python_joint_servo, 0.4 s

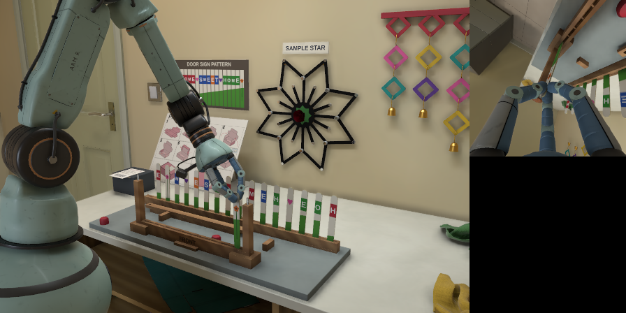R joints 6 11 133 -64 39 40, 349 -180 183, 7 -59 -81, 99 16 -2, 0, tips 0 -9 146, 5 3 146, -6 3 145. Torso joints 283. Base. Camera -364 -849 522, 71 66 -24, 68 -73 -2
arm.servo_j([0.097, 0.200, 2.316, -1.120, 0.679, 0.706])
arm.gripper.move(0.000)
arm.move_thumb(0.000, -0.009, 0.146)
arm.move_index(0.005, 0.003, 0.146)
arm.move_middle(-0.006, 0.003, 0.145)
torso.move(0.283)
base.move(0.000, 0.000, 0.000)

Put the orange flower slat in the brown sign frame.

arm.servo_j([0.097, 0.182, 2.313, -1.097, 0.688, 0.676])
arm.gripper.move(0.019)
arm.move_thumb(0.000, 0.013, 0.132)
arm.move_index(-0.013, -0.014, 0.129)
arm.move_middle(0.014, -0.013, 0.128)
